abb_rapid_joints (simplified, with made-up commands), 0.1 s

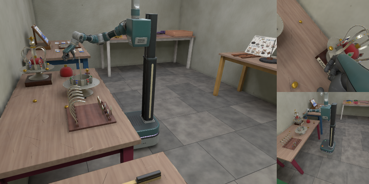R joints 59 33 -59 95 48 -71 27, 616 -52 900, -1 -1 -100, 91 42 -2, 25, tips 16 18 106, 16 74 108, 6 44 75, -10 40 66, -22 39 60. Torso joints 677. Base. Camera 525 1599 1308, -28 -87 -40, -95 30 3
MoveAbsJ [58.9,33.4,-59.3,94.6,48.2,-70.8,27.1], v10, fine, tool0;
g_MoveTo 25.4;
Set_thumb [15.9,18.3,106.5];
Set_index [16.4,73.6,107.9];
Set_middle [5.9,43.9,74.7];
Set_ring [-10.2,40.2,66.3];
Set_little [-21.7,38.9,60.1];
Set_torso [677.4];
Set_base [0.0,0.0,0.0];

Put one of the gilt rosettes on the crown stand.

MoveAbsJ [54.3,33.1,-61.1,91.5,48.9,-63.0,19.0], v400, fine, tool0;
g_MoveTo 21.3;
Set_thumb [16.9,22.3,105.5];
Set_index [17.4,69.6,105.9];
Set_middle [5.9,43.9,72.7];
Set_ring [-10.2,40.3,66.1];
Set_little [-20.7,38.9,59.1];
